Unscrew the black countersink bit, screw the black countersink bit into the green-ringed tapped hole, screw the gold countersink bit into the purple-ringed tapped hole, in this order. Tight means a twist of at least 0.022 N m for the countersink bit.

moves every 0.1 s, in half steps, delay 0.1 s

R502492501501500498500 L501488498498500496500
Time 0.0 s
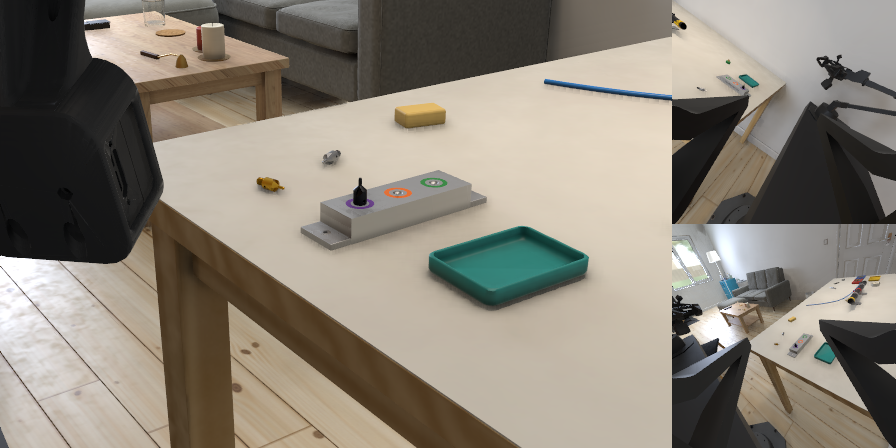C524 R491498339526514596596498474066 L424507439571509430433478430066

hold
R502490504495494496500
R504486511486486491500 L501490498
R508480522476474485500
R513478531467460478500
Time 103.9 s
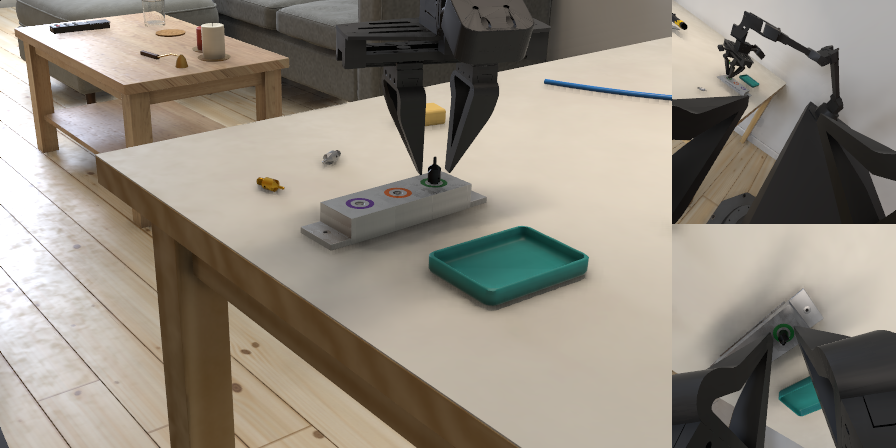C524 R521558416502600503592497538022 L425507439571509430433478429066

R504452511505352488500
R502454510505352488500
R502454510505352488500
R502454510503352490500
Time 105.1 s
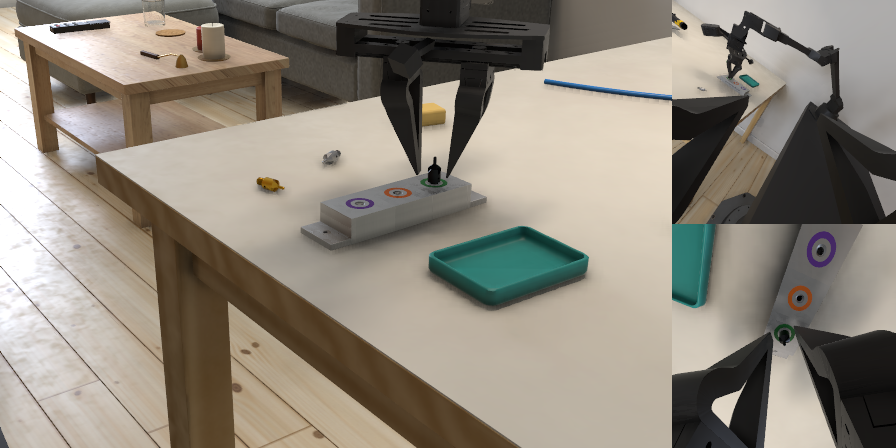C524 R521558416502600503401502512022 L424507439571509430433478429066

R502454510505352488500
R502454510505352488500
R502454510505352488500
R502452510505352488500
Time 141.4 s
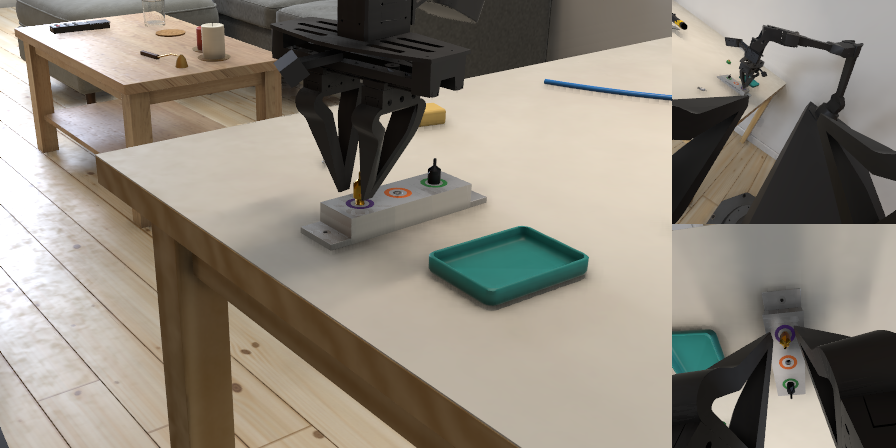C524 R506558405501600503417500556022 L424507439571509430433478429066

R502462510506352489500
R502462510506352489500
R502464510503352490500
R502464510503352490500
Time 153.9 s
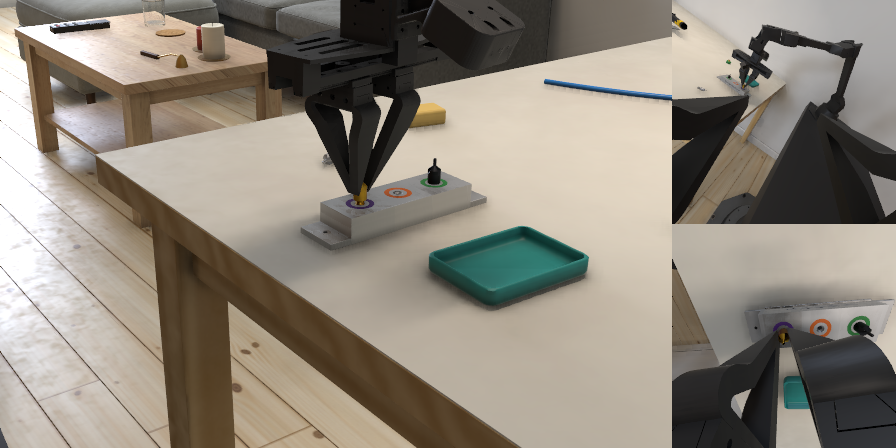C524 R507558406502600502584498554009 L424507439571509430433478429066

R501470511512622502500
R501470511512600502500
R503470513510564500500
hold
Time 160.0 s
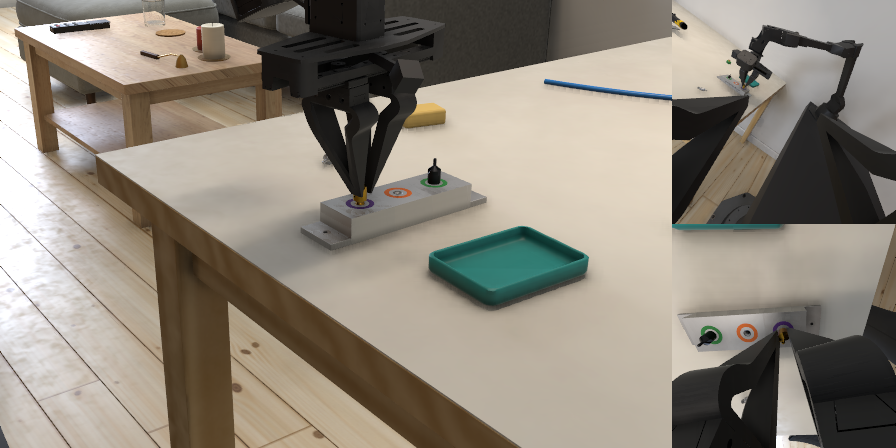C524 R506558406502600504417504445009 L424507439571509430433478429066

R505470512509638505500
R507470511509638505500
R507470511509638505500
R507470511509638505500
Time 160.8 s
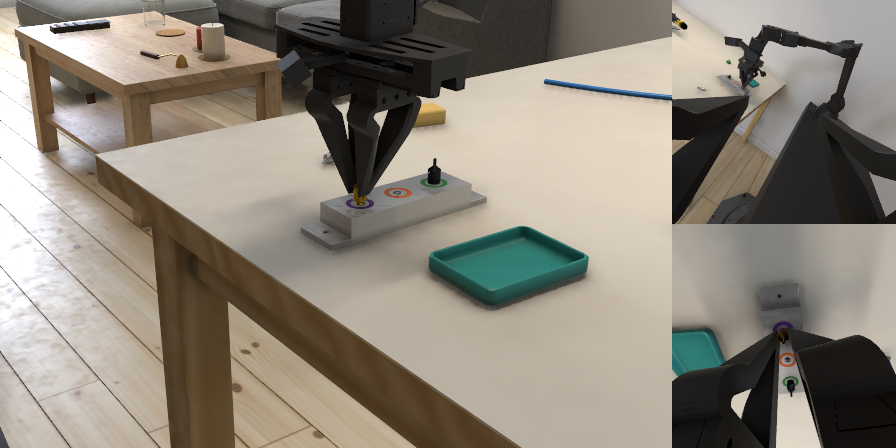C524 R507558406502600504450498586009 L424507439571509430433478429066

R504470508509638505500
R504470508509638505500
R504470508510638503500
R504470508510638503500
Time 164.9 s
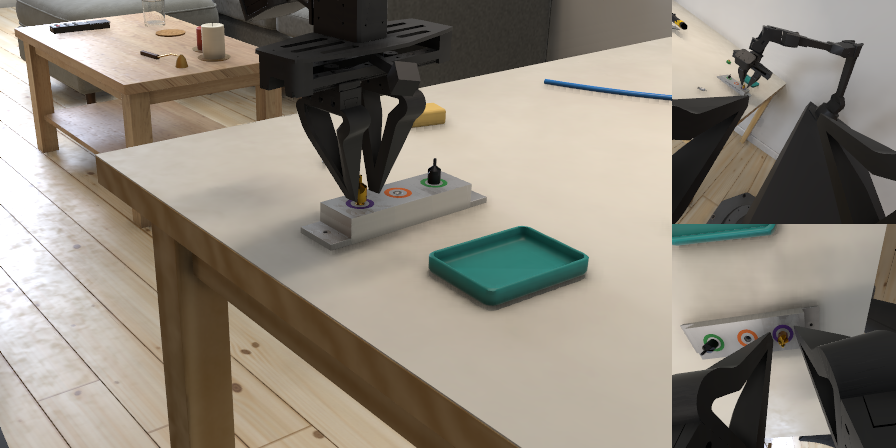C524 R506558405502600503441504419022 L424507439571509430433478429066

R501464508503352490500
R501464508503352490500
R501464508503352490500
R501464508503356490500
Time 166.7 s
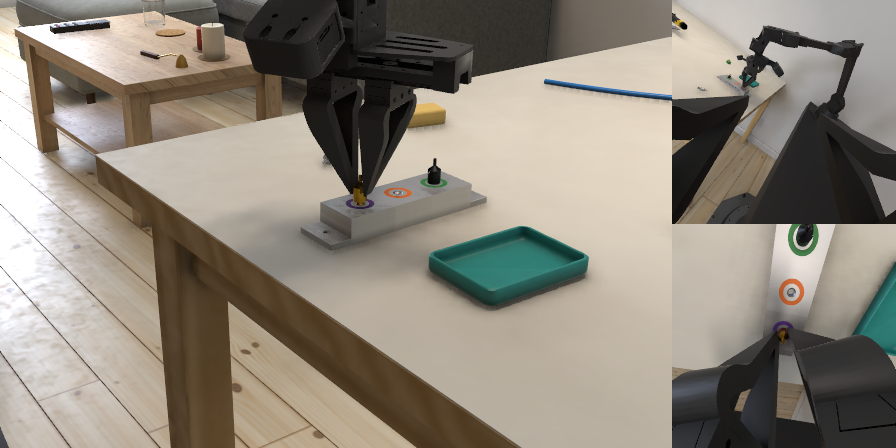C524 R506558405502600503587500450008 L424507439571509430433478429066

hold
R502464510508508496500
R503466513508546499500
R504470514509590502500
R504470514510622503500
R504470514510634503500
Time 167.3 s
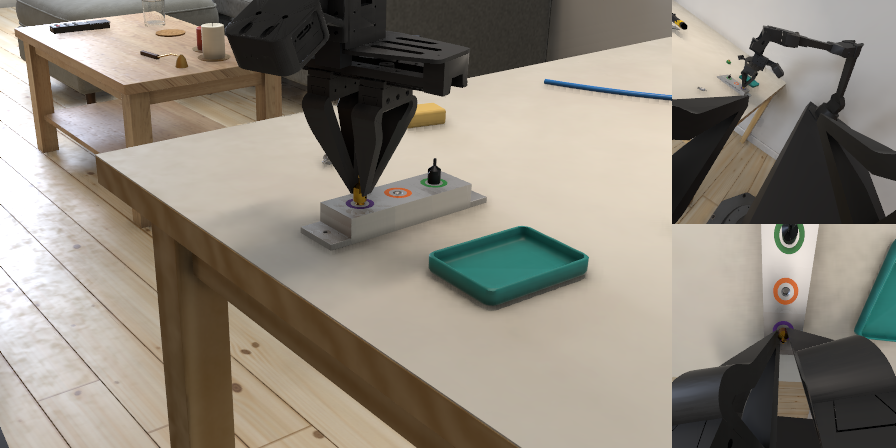C524 R506558405502600503567501426008 L424507439571509430433478429066

R506470515509638505500
R506470515509638505500
R507470514509638505500
R507470514510638503500
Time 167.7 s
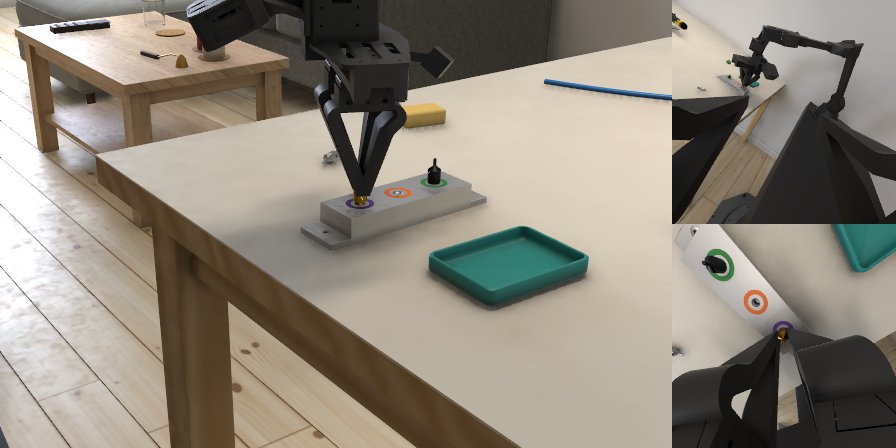C524 R506558406502600503493503400008 L424507439571509430433478429066

R507470514510640503500
R507470514509640505500
R505470512509638505500
R507470511509638505500
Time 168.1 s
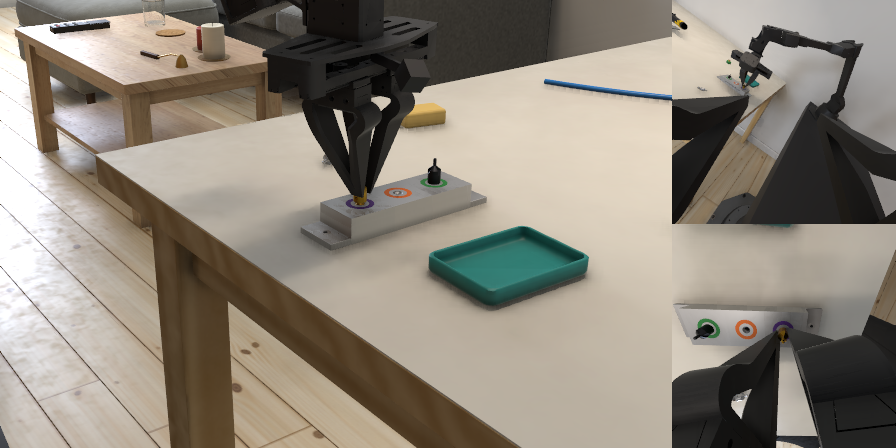C524 R506558406502600504423504437008 L424507439571509430433478429066

R507470511509638505500
R507470511509638505500
R507470511509638505500
R505470509509638505500
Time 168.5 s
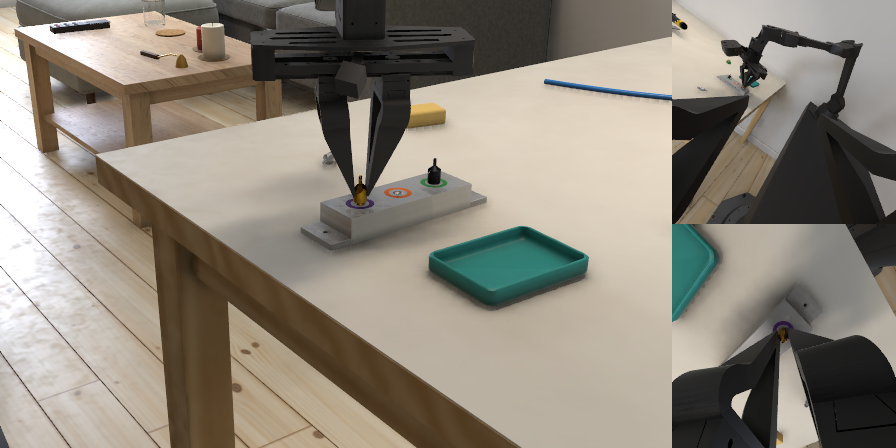C524 R506558406502600504401501513008 L424507439571509430433478429066

R505472509509638505500
R505472509509638505500
R505472509509638505500
R502472510509638505500
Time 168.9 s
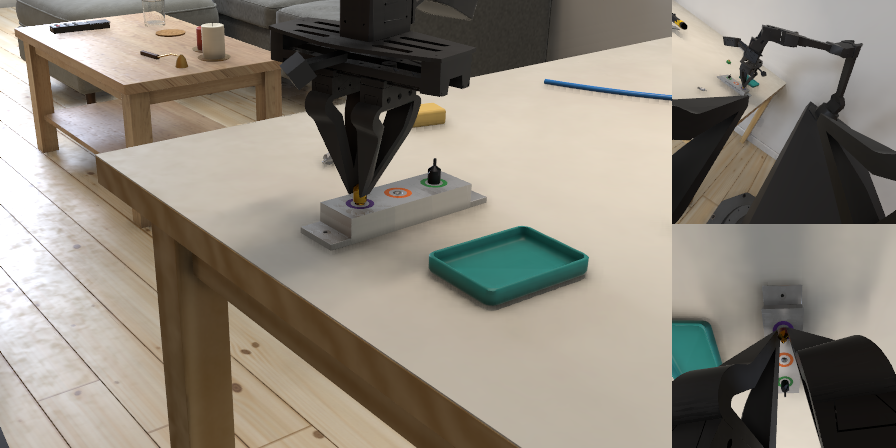C524 R507558406502600504441498581009 L424507439571509430433478429066

R502472510509636505500
R502472510509636505500
R502472510509636505500
R501472511510638503500
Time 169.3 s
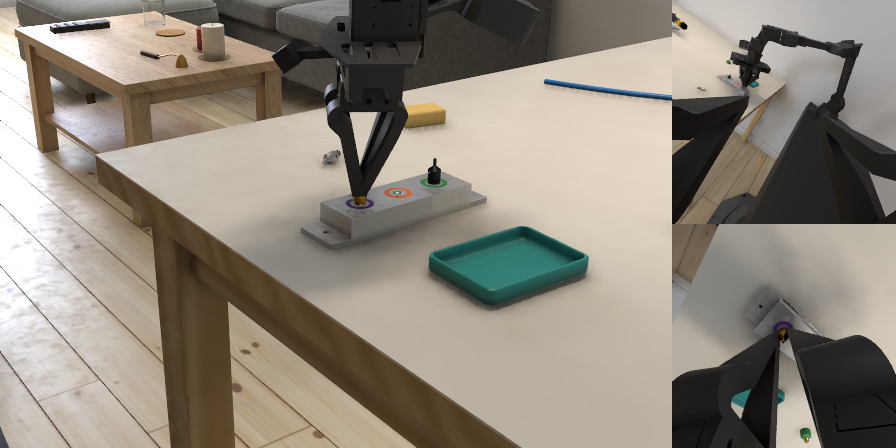C524 R507558406502600503518497598009 L424507439571509430433478429066

R501472511510638503500
R501472511510638503500
R501472511510638503500
R500470513510634503500
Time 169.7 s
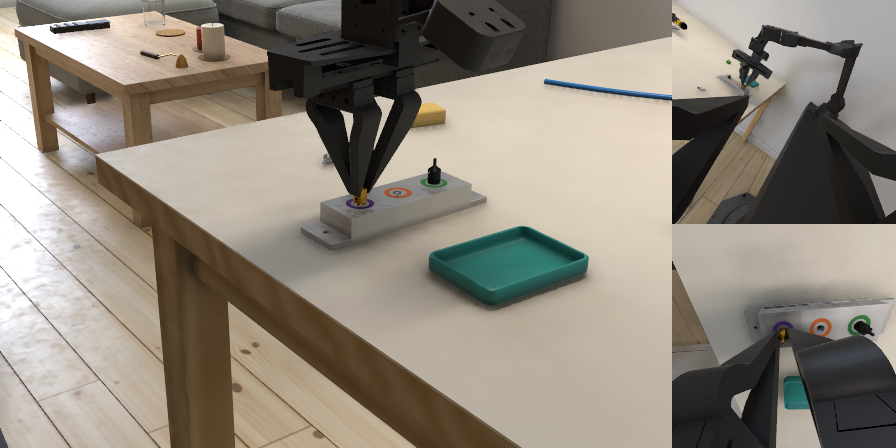C524 R507558405501600502584498554009 L424507439571509430433478429066

R501470514512622502500
R501470514512600502500
R501470514511564499500
R504470514510532498500
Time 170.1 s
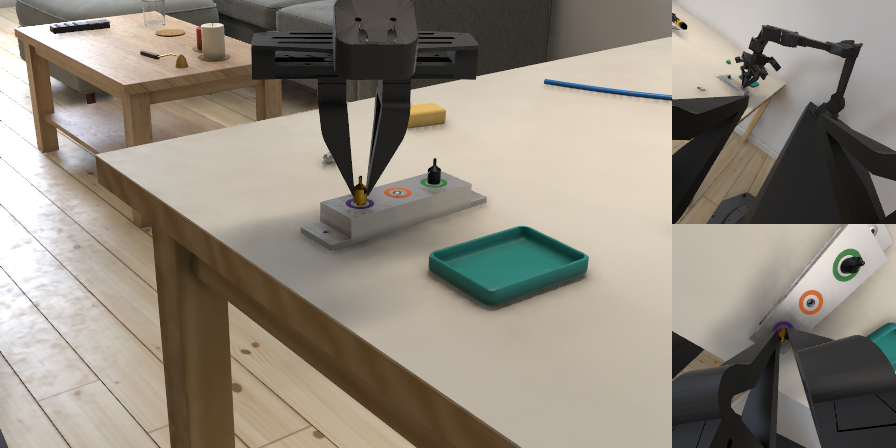C524 R506558405501600502599499488009 L424507439571509430433478429066

R504470514
hold
R504470514508500496513
hold
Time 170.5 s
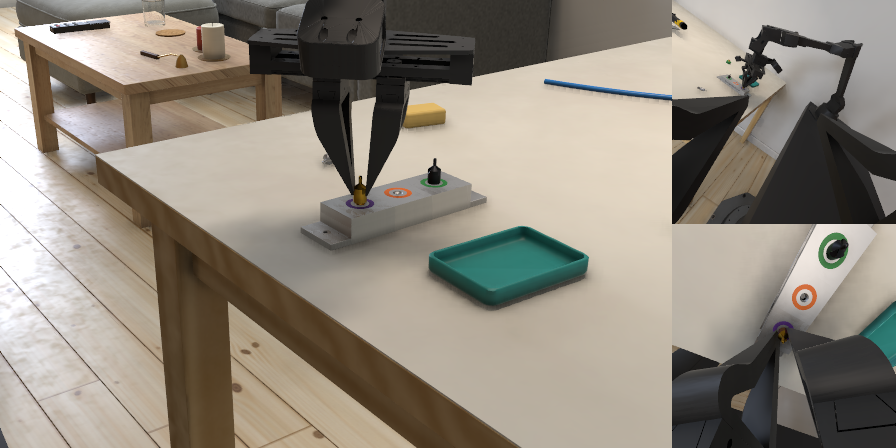C524 R506558405501600502598499480009 L424507439571509430433478429066

hold
hold
R504470514508492496500
R504470511507452495500
R504468508505402494500
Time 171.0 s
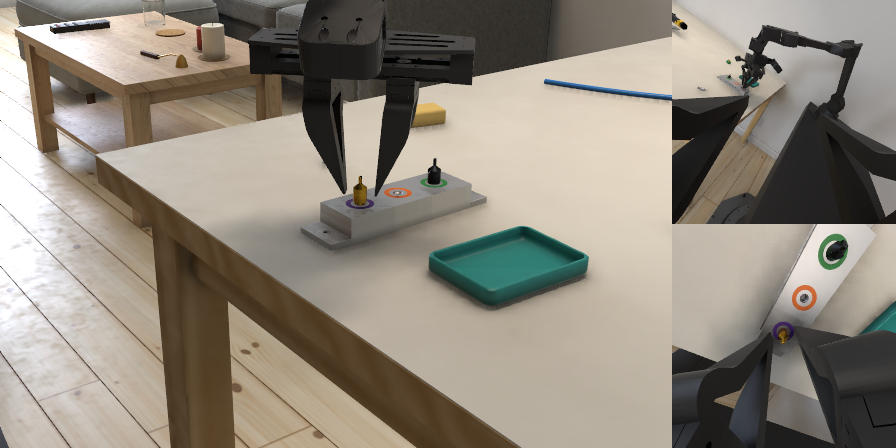C524 R506558405501600502598499482022 L424507439571509430433478429066

R504466508504366493500
R504462508505354491500
R502462510505352491500
R502462510505352491500
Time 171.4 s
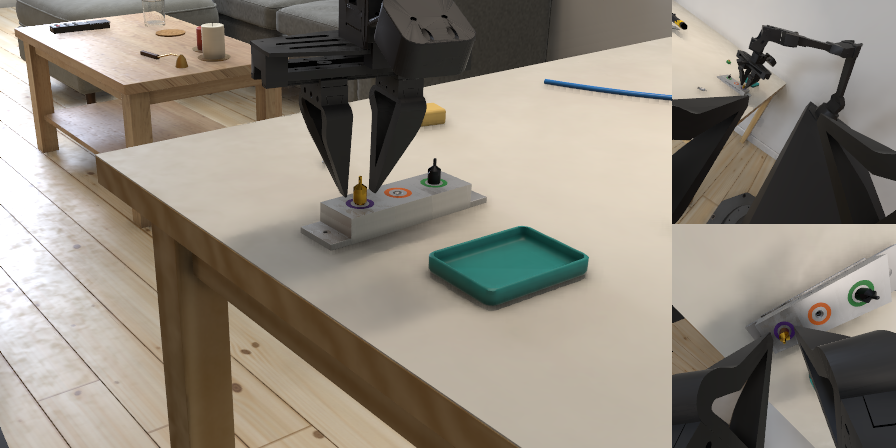C524 R506558405501600502584498554022 L424507439571509430433478429066

R502462510505352491500
R502462510505352491500
R502462510505352491500
R502464510505352491500
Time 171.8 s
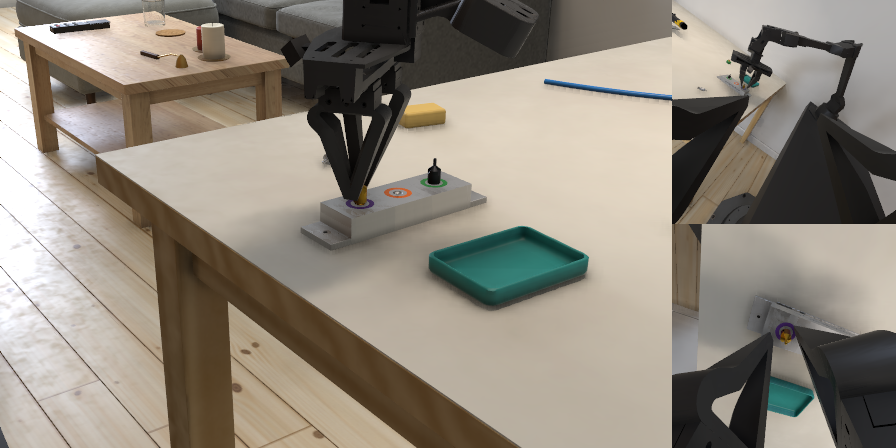C524 R506558405501600502512498599022 L424507439571509430433478429066

R502464510505352491500
R502464510506352489500
R502464510506352489500
R502464510506352489500
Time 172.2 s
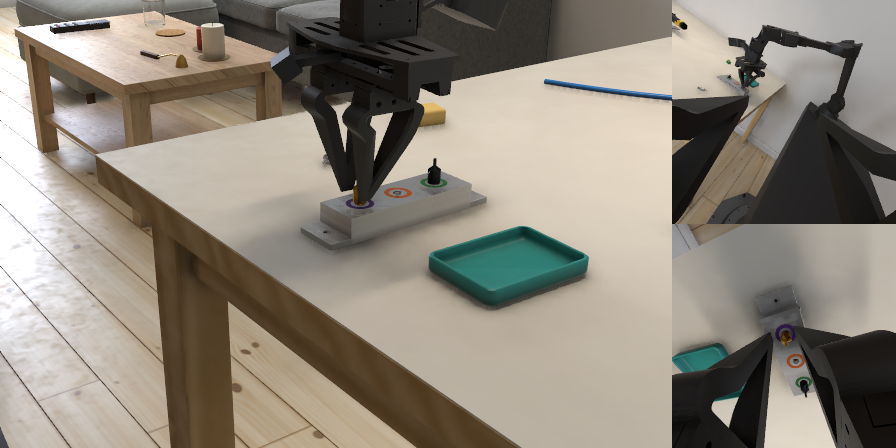C524 R506558405501600502432499573022 L424507439571509430433478429066

R502462510505350491500
R502462510505350491500
R502464510505352491500
R502464510505352491500
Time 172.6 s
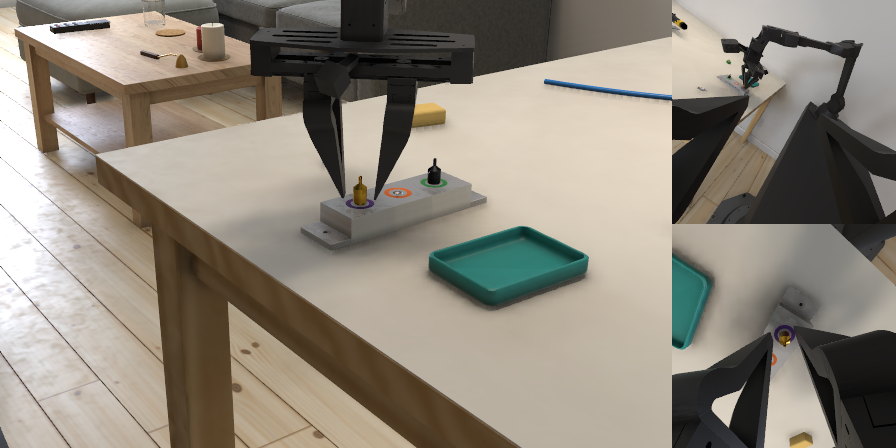C524 R506558405501600503400502494022 L424507439571509430433478429066

R502464510505352491500
R501464508505352491500
R501464508506354489500
R501464508506354489500
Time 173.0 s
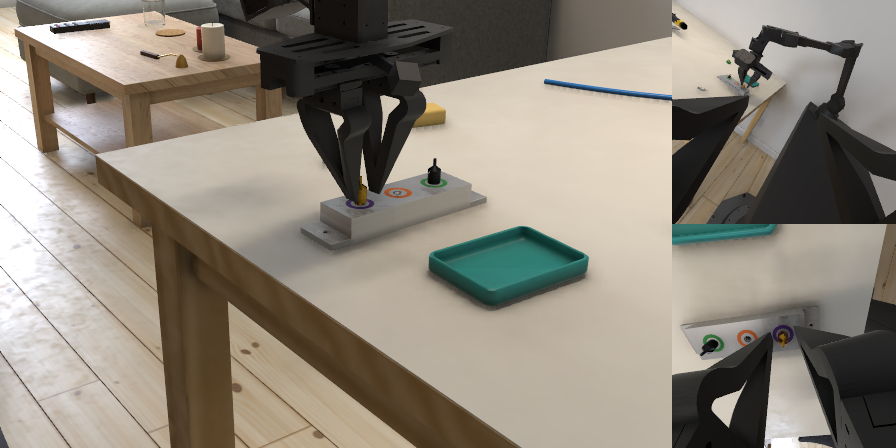C524 R506558405501600503441503419022 L424507439571509430433478429066

R501464508505352488500
R502464510505352488500
R502464510503352490500
R502464510503354490500
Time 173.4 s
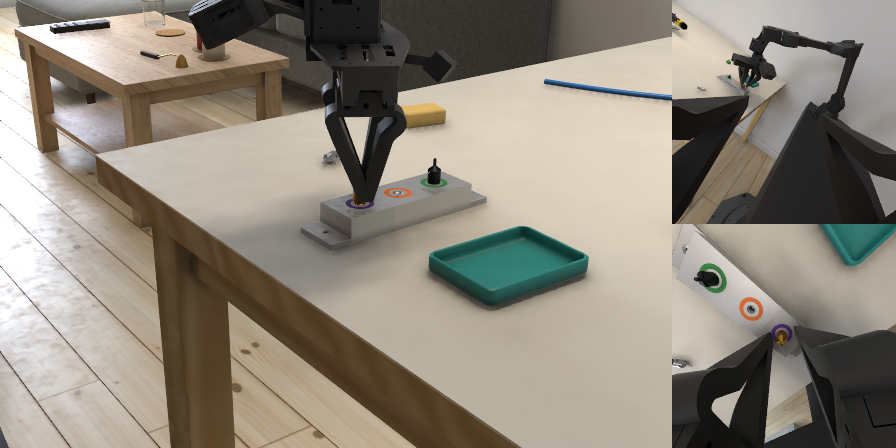C524 R506558405502600503523503403022 L424507439571509430433478429066

R502464510505370491500
R502464510505394491500
R501464508505434494500
R501464508507468495500
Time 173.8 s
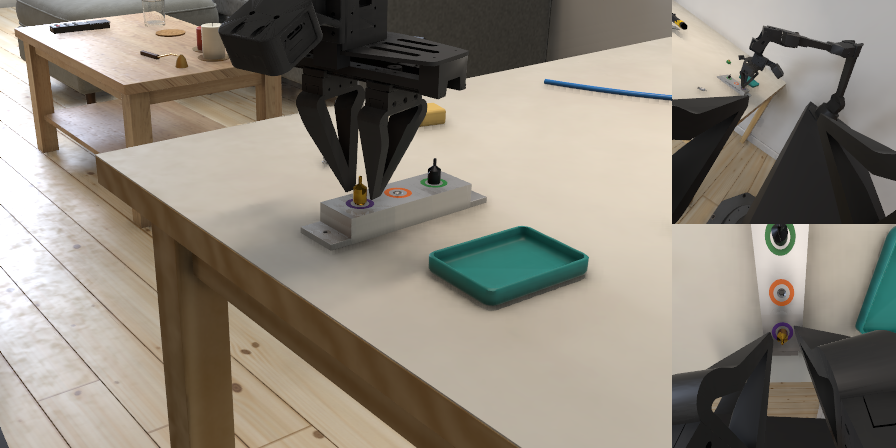C524 R506558405502600503582500443022 L424507439571509430433478429066

hold
hold
R502464510508498496478
hold
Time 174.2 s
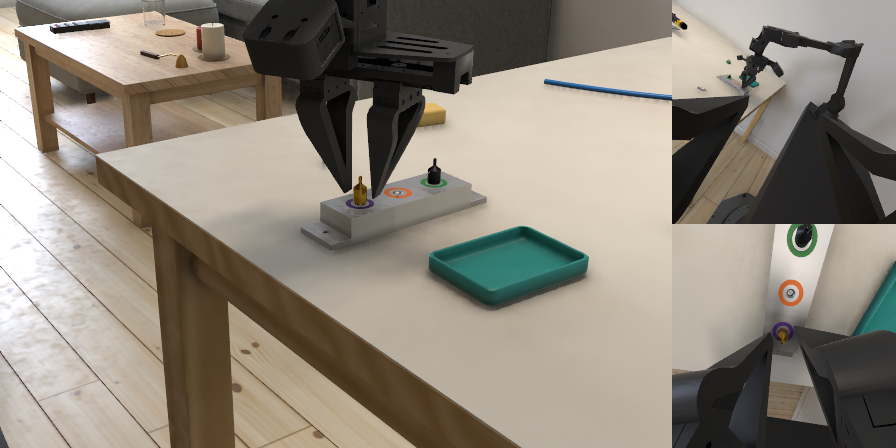C524 R506558405502600503586500450019 L424507439571509430433478429066

R502464510
hold
R502466510508524499500
R503468513509568502500
R501470514510610503500
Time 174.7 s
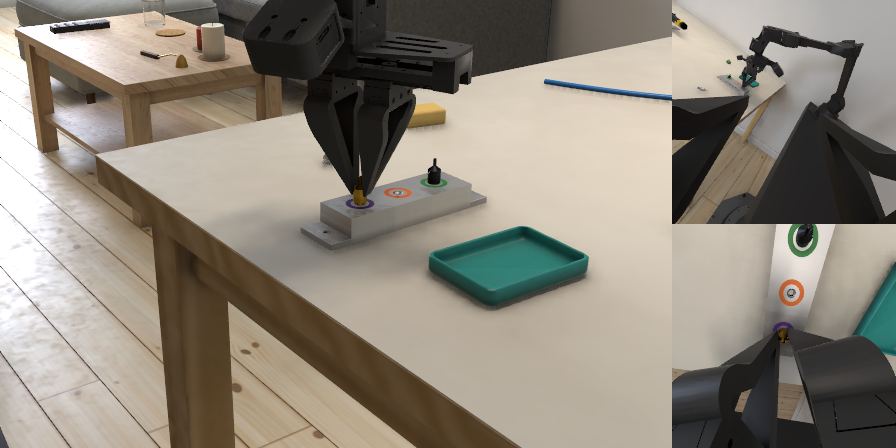C524 R506558405502600503583500445008 L424507439571509430433478429066

R501470514509632505500
R501470514509638505500
R501470514509638505500
R503470513509638505500
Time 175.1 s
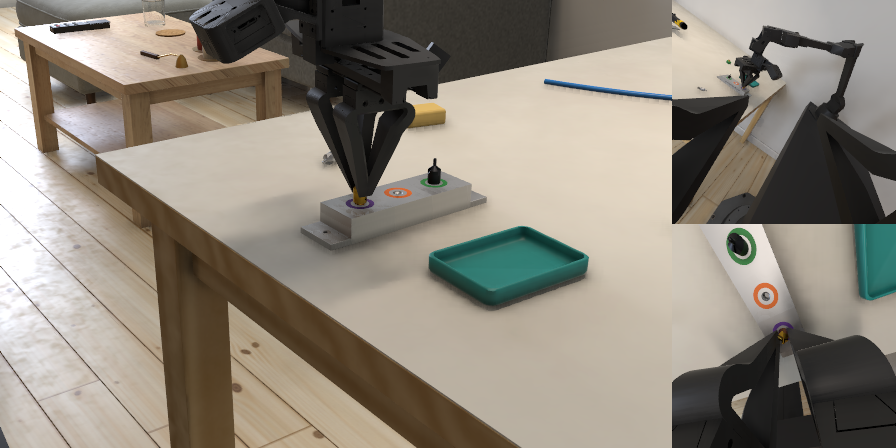C524 R506558406502600503523503403008 L424507439571509430433478429066

R504470514509638505500
R504470514509638505500
R504470514509638505500
R504470514509638505500
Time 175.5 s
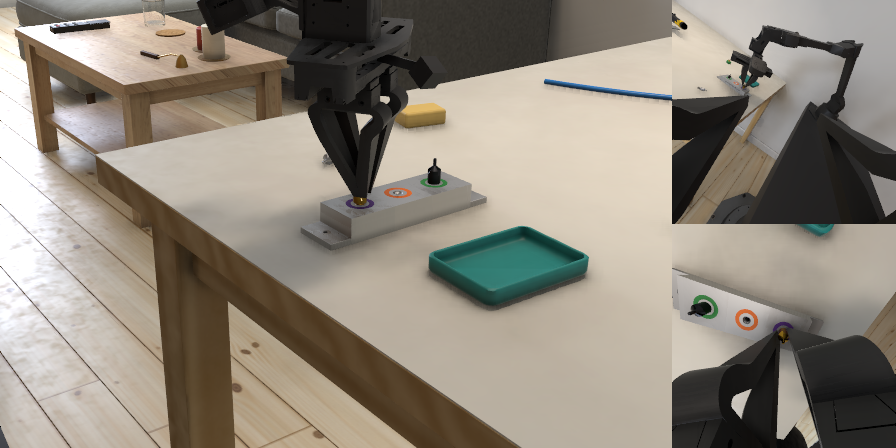C524 R506558406502600503445504417008 L424507439571509430433478429066

R504470514509638505500
R504470514509638505500
R505470512509638505500
R505470512509636505500
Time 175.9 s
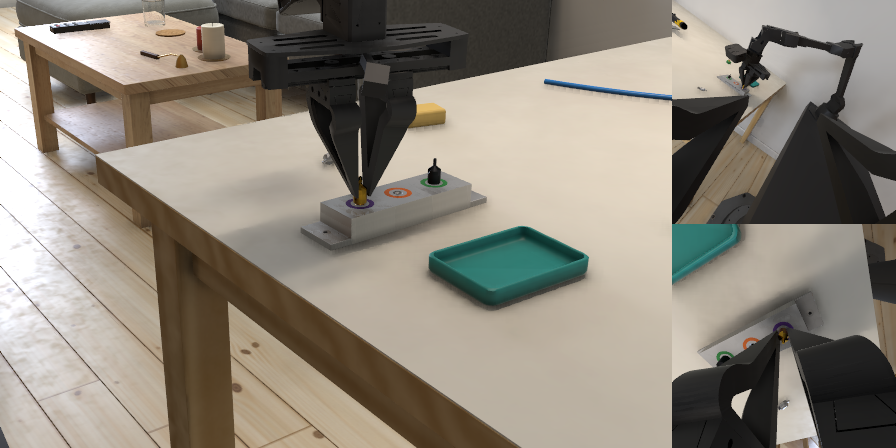C524 R506558406502600503401502483008 L424507439571509430433478429066

R504470511509636505500
R504470511509638505500
R504470511509638505500
R504470511509638505500
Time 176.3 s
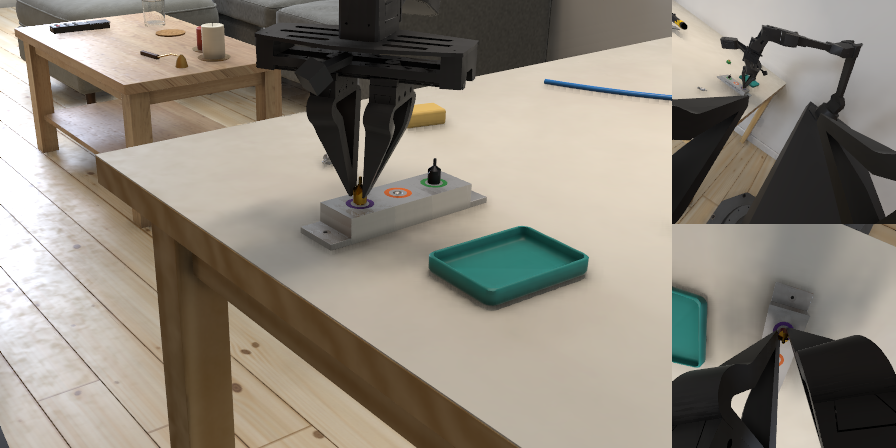C524 R507558406502600503420499560009 L424507439571509430433478429066

R504470511509638505500
R502470510509638505500
R502470510510638503500
R502470510510638503500
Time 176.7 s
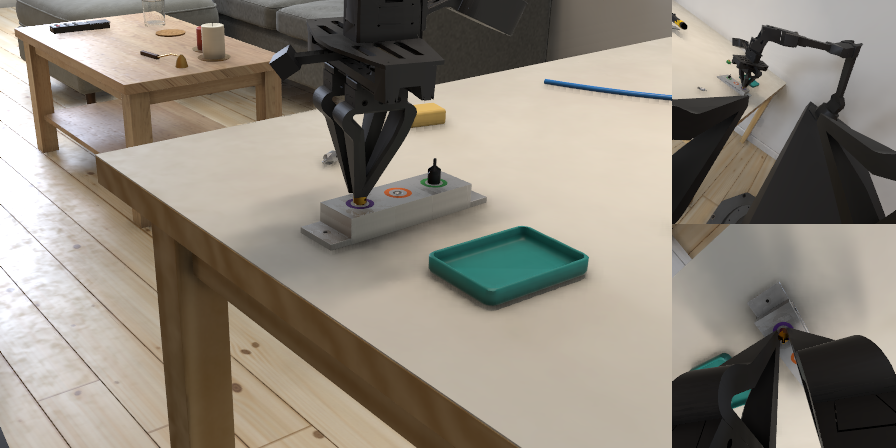C524 R507558406502600503488497599009 L424507439571509430433478429066

R501470508510636503500
R501470508510636503500
R500470510510636503500
R500470510510638503500
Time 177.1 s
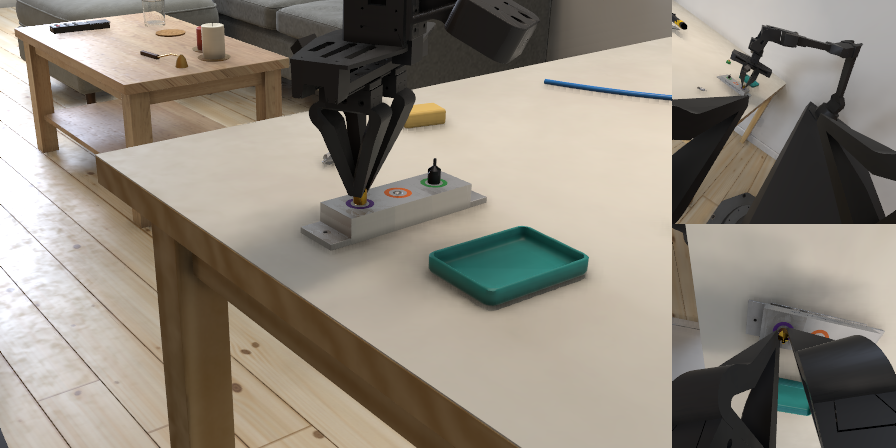C524 R507558406502600502564497577009 L424507439571509430433478429066

R500470510510638503500
R500470510512628502500
R501470511512612502500
R501470511510582500500
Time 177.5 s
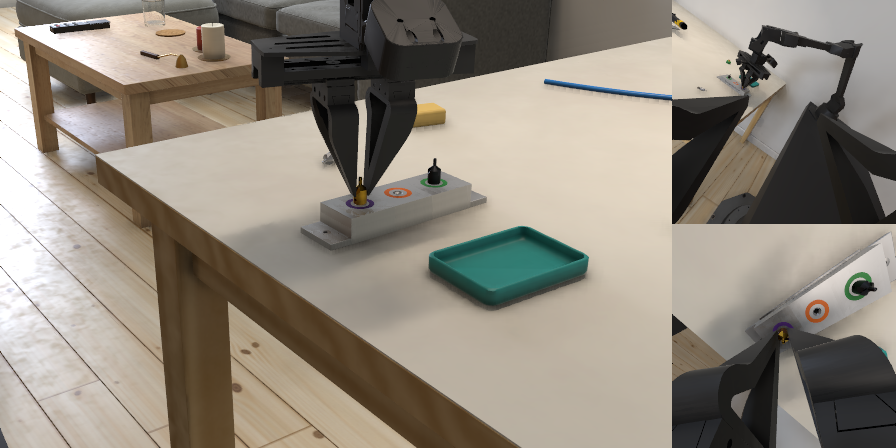C524 R506558405502600502600498508009 L424507439571509430433478429066

R501470511508548499500
hold
hold
R503470513508500496513
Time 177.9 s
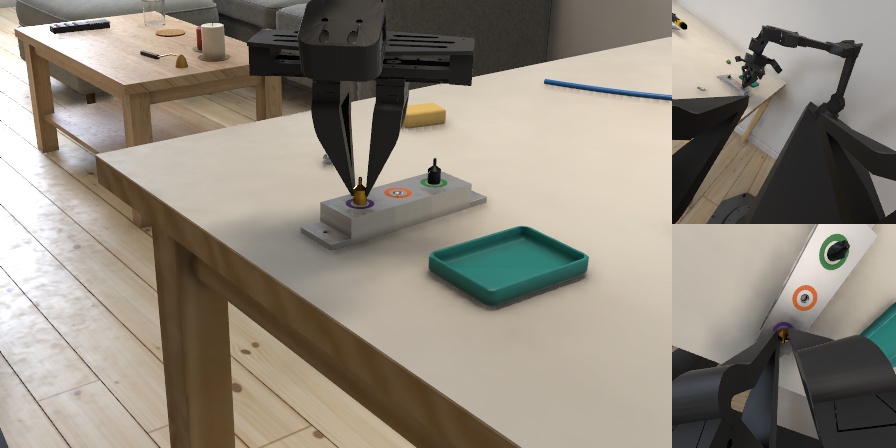C524 R506558405501600502598499480009 L424507439571509430433478429066

hold
hold
hold
R502470510508492496500
R502468510507452495500
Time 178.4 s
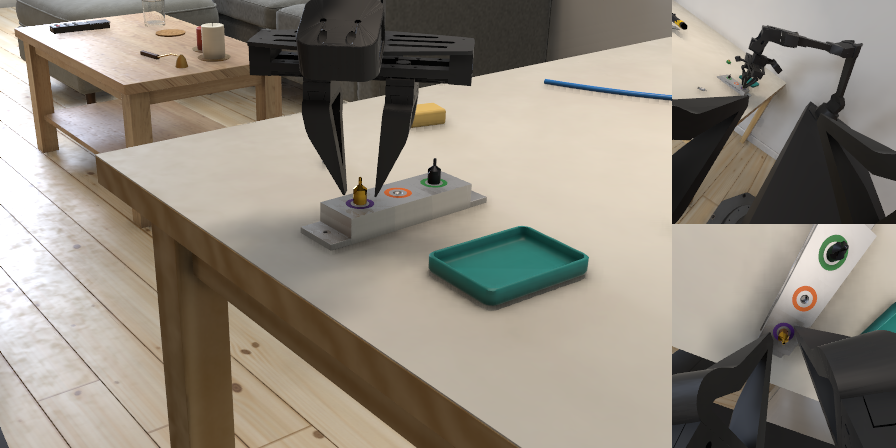C524 R506558406502600503598499480022 L424507439571509430433478429066

R501466508505404494500
R502464507504370493500
R501462508505358491500
R501460508505358491500
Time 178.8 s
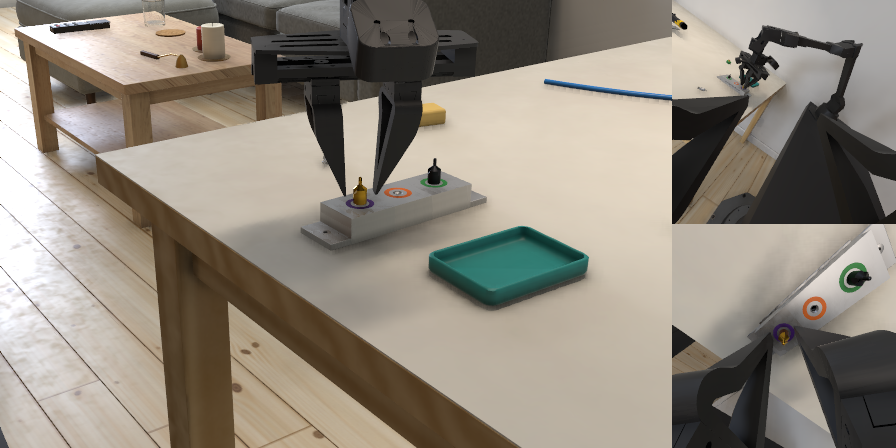C524 R506558406502600503594498533022 L424507439571509430433478429066

R501460508505358491500
R499462507505358491500
R499462507505358491500
R499464507505356491500
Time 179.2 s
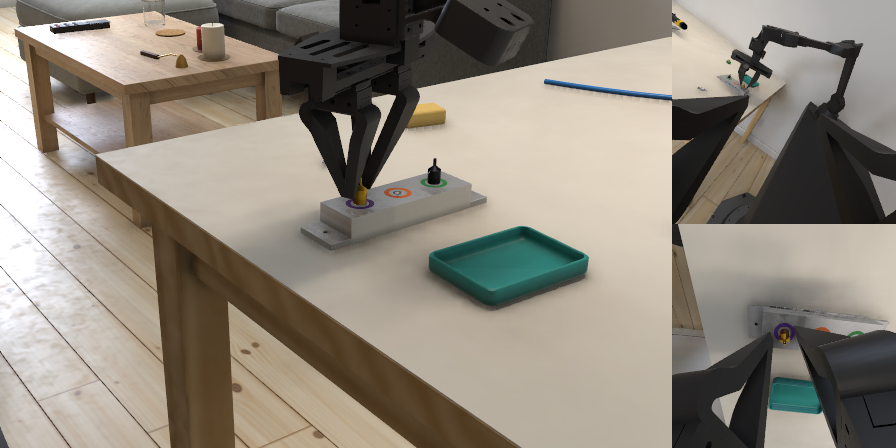C524 R506558406502600503538497592022 L424507439571509430433478429066

R499464507505356491500
R501464508505356491500
R500464510505358491500
R500464510505358491500
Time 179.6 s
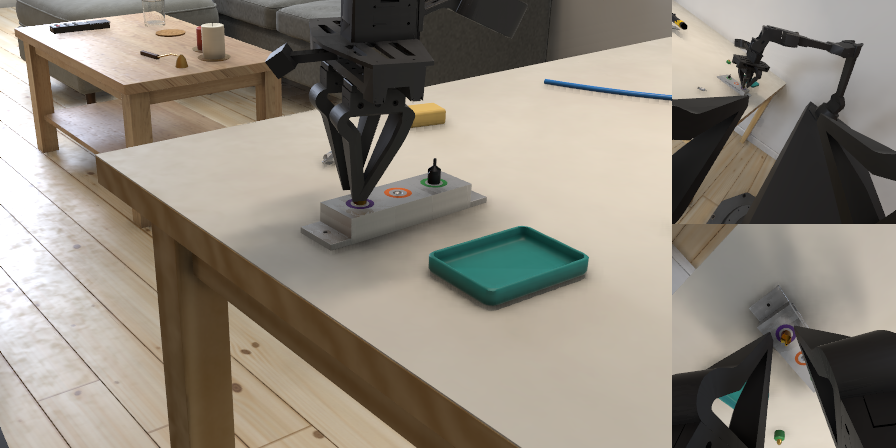C524 R506558405502600503455498590022 L424507439571509430433478429066

R500464510505358491500
R500464510505356491500
R500464510505356491500
R500466510505356491500
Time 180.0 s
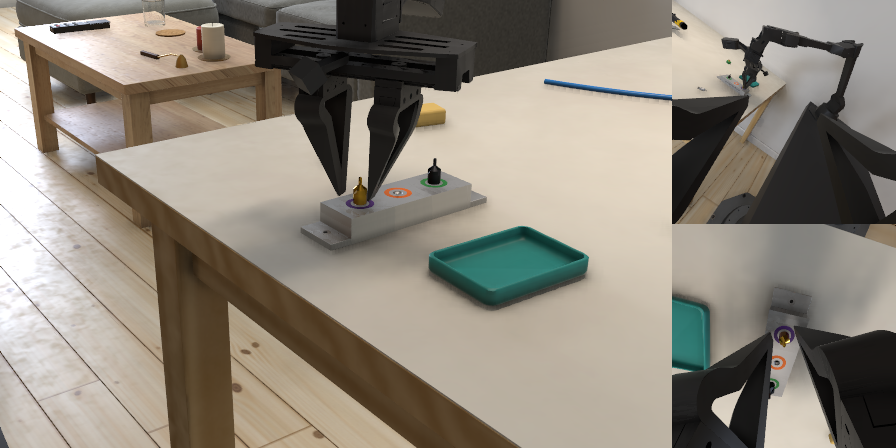C524 R506558405501600503404501526022 L424507439571509430433478429066

R500466510505358491500
R500466510505358491500
R500466510505358491500
R501466508506356489500
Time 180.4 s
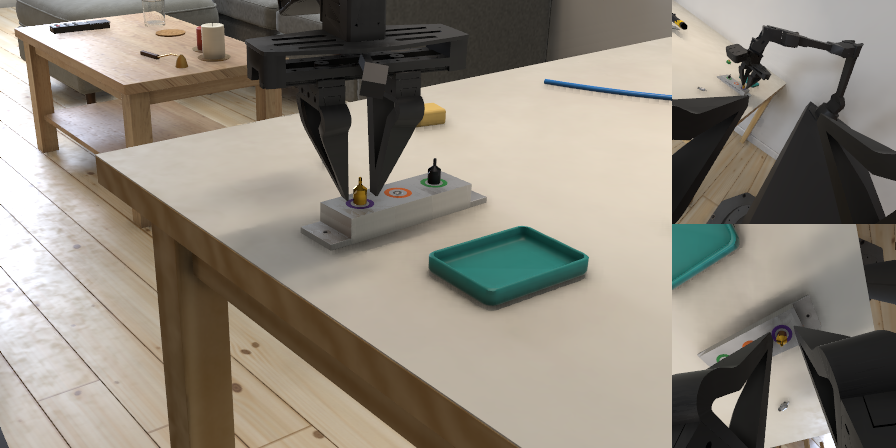C524 R506558405501600503416503446022 L424507439571509430433478429066

R501466508506356489500
R501466508506356489500
R501464508505356491500
R501464508505356491500
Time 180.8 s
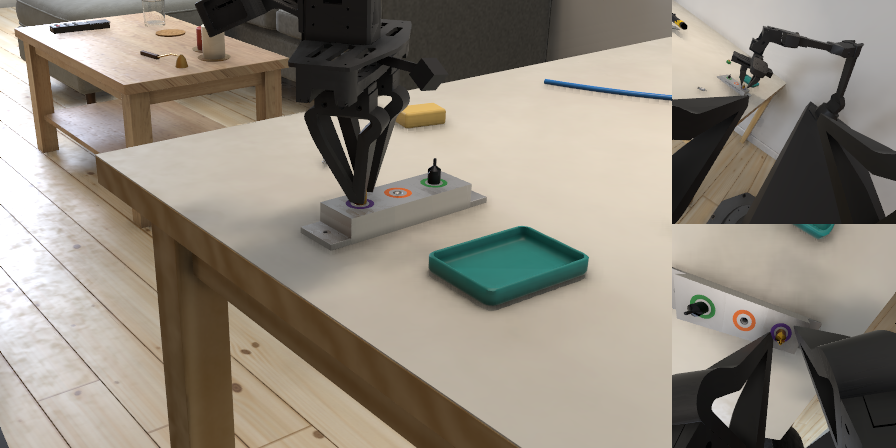C524 R506558405502600503485503401022 L424507439571509430433478429066

R501462508505360491500
R502464510505376491500
R502464510505398491500
R502464510506436492500
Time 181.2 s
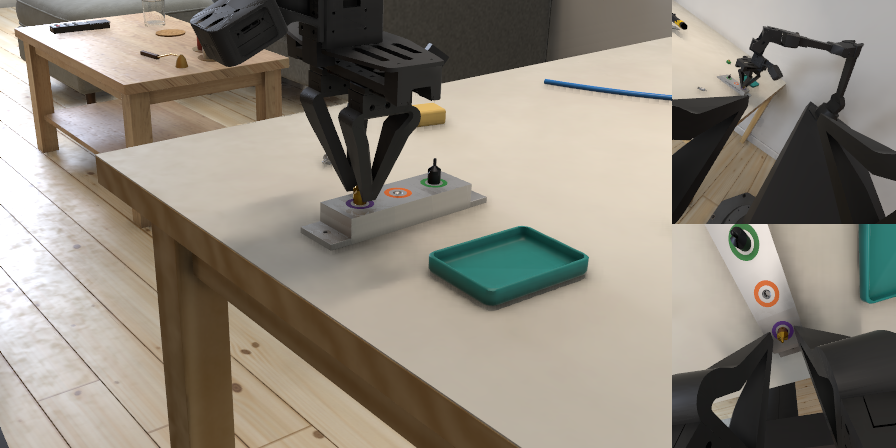C524 R506558405501600503560502420022 L424507439571509430433478429066

R502464510507468495500
hold
R502464510508496496500
hold
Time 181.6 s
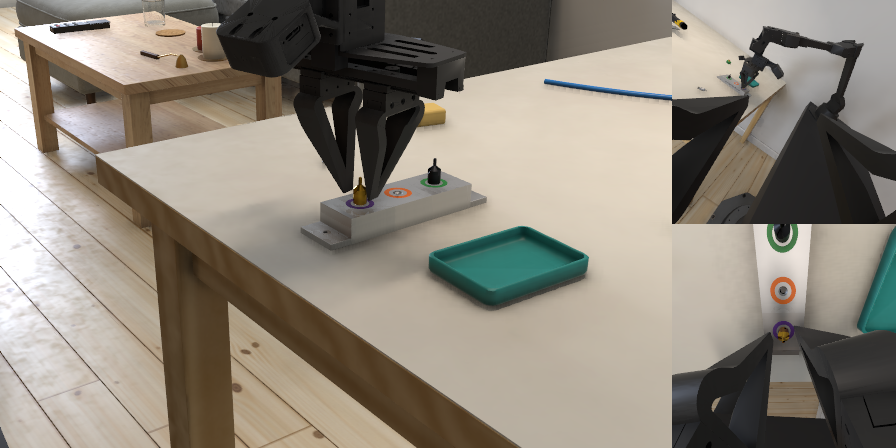C524 R506558405502600503575501434022 L424507439571509430433478429066

hold
R502464510508498496478
hold
hold
hold
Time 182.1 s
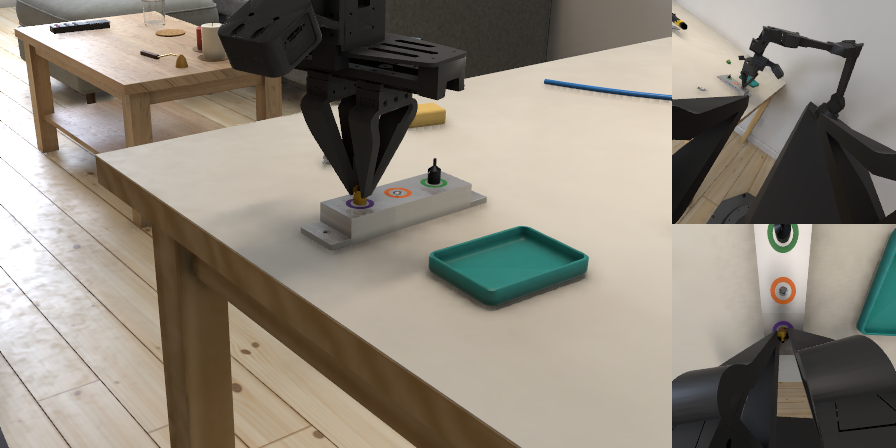C524 R506558405502600503576501435009 L424507439571509430433478429066

R501464511510508498500
R501466511508548499500
R501468514509594502500
R501468514510628503500
R503468515510640503500
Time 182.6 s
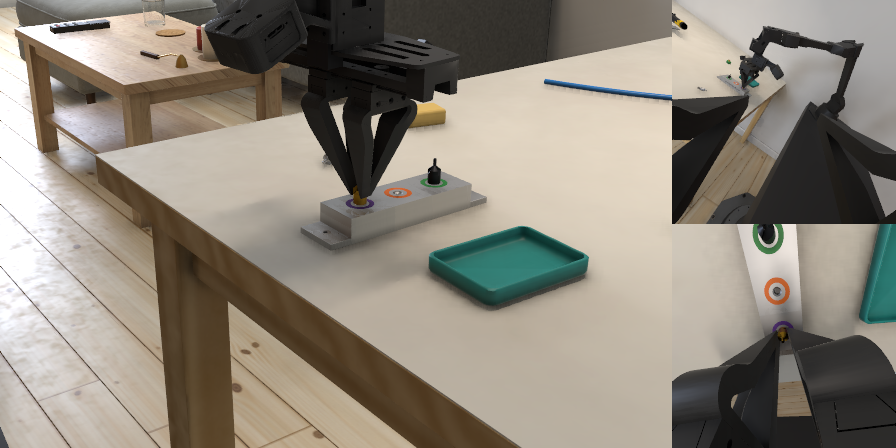C524 R506558405502600503551502414009 L425507439571509430433478429066

R503470515509642505500
R503468515509642505500
R503468515509642505500
R506468515509644505500
